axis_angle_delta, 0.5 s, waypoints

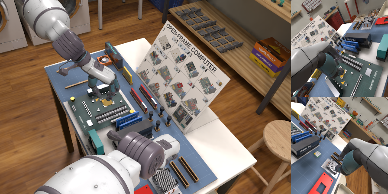R 751 -429 183, 0 0 -100, 95 32 0, 10, tips 21 36 154, 24 79 155, 9 54 93. L 703 -38 114, 1 0 -100, -89 46 -1, 20, tips 21 -38 153, 33 -78 155, 9 -78 154. Camera 501 -738 926, 33 58 -75, 91 -41 8

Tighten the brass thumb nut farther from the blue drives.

right position: 0.0 0.0 0.0; gripper: 0.9; thumb: 0.0 0.0 0.0; index: 0.0 -0.1 0.0; middle: 0.0 0.0 -0.1
left position: -11.3 8.4 -1.0; rotation: 0.00 0.04 -1.00 16.3; gripper: 2.0; thumb: 0.0 0.0 0.0; index: 0.0 0.0 -0.1; middle: 0.0 0.0 0.0
